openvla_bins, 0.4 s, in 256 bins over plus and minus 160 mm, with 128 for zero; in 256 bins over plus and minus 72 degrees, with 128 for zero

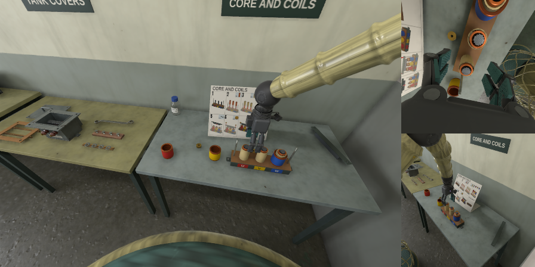R 228 37 687, 1 73 68, -13 67 -73, 79. Base. Camera 640, 0 -73 -68

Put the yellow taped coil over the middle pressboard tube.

54 124 146 128 125 125 180 128 128 128
